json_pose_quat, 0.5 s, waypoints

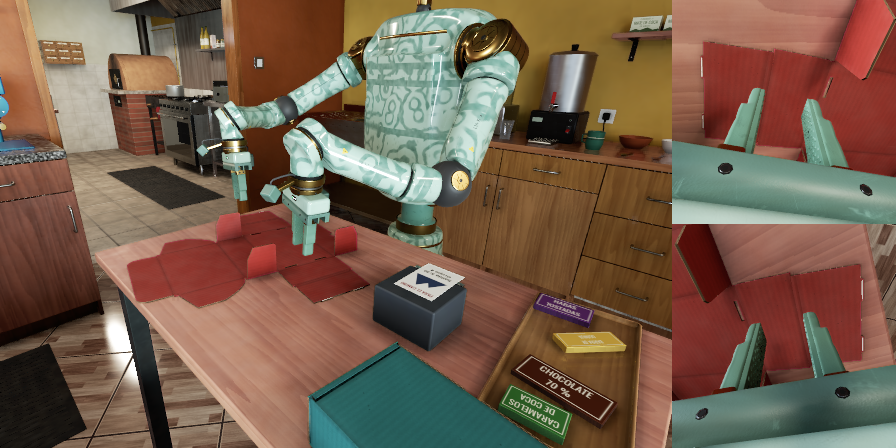R 505 -181 94, 0 14 -99, 4 -99 -14, 35. L 488 192 91, 1 -12 -99, 4 -99 12, 35. Base. Camera 788 832 414, -47 -80 -37, -86 50 2
{"right": {"position": [0.505, -0.181, 0.094], "rotation": [0.072, -0.997, -0.018, -0.001], "gripper": 0.035}, "left": {"position": [0.488, 0.192, 0.091], "rotation": [0.062, 0.998, 0.018, 0.004], "gripper": 0.035}, "base": [0.000, 0.000, 0.000]}

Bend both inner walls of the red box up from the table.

{"right": {"position": [0.459, -0.252, 0.032], "rotation": [0.056, -0.998, -0.017, 0.000]}, "left": {"position": [0.437, 0.259, 0.030], "rotation": [0.046, 0.999, 0.017, 0.000]}}
